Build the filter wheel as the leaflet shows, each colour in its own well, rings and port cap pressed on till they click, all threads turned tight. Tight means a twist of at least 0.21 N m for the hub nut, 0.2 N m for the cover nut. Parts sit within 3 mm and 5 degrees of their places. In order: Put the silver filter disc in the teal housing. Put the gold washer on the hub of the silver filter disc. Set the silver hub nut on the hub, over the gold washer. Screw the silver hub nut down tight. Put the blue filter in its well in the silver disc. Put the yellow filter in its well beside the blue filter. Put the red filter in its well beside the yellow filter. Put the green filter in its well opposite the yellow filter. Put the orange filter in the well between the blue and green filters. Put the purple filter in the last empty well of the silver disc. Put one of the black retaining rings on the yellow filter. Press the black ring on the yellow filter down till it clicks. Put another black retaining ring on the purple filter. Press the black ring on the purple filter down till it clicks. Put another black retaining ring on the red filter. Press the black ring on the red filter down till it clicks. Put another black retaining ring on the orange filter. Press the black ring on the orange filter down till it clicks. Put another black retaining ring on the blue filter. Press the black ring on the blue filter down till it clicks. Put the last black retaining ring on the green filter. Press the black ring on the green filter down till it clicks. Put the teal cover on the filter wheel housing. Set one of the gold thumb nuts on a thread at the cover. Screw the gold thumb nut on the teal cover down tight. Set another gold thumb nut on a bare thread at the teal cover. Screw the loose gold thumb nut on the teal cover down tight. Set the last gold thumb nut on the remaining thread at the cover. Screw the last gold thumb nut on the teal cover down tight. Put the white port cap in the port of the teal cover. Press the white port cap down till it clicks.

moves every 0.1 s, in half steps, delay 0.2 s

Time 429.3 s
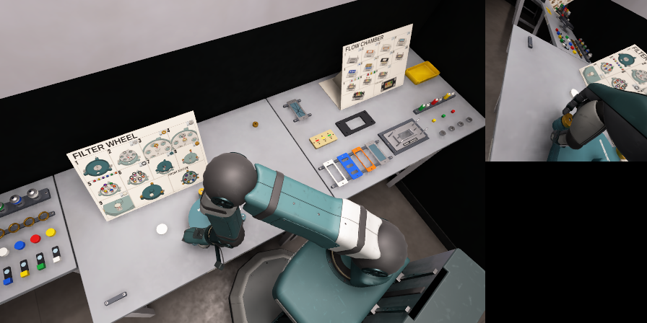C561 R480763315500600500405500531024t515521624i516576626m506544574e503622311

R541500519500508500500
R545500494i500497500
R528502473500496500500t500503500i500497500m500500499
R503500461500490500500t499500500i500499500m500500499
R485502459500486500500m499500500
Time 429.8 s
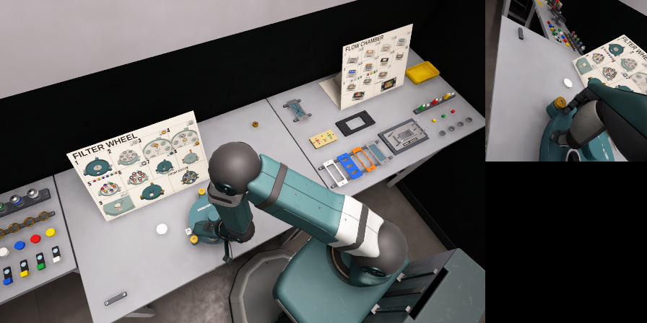C561 R489763315500600500406500534021t515522624i514571625m506544574e504623314

R473502461500486500500t500499500m500500501
R456502480i500506501
R448500504i500506501
R473500525500504500500i500503500
R500500536500508500500i499500500
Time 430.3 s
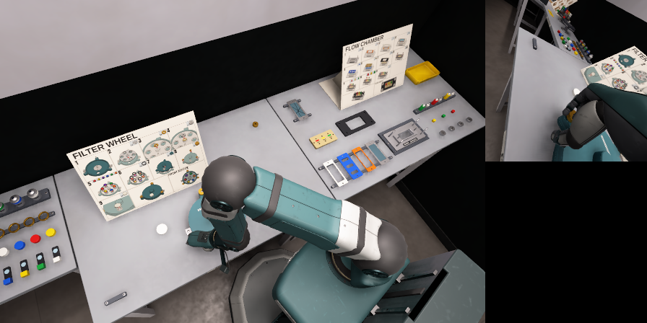C561 R480763310500600500404500527022t515521624i515573625m506543574e502622308

R510500535500510500500i500499500
R508500527500508500500i500497500
R493500511500502500500
R480500497500496500500t496500500i500497499
R481500494t495500500i500499500
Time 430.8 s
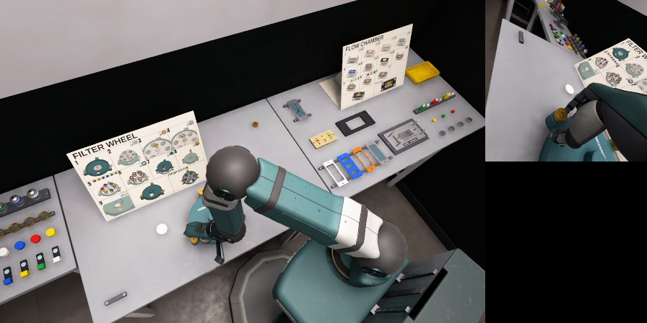C561 R479763317500600500406500533023t518521624i515573626m506543574e503622313

R490498497t498500500
hold
Rt501500500
R499500498
hold
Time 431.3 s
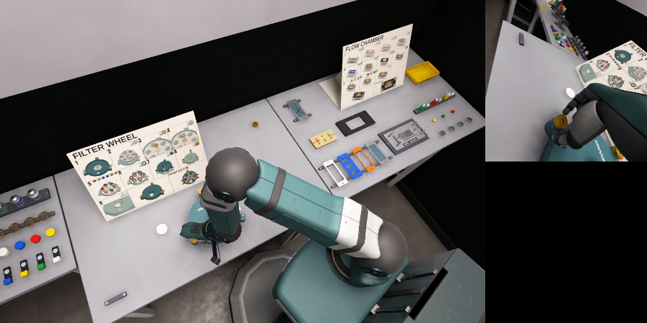C561 R478763316500600500405500532022t515521624i515573626m506543574e503622312

hold
hold
R515500499
R526500501500502500500
R526500514500506500500
R525500523500508500500
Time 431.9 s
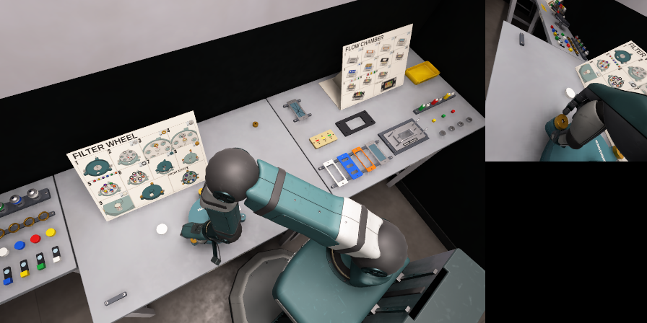C561 R480763316500600500405500532023t515521624i515574626m506543575e503622312

R536500510
R543500491
R528502471500494500500
R503502461500490500500
R485502459499488498500
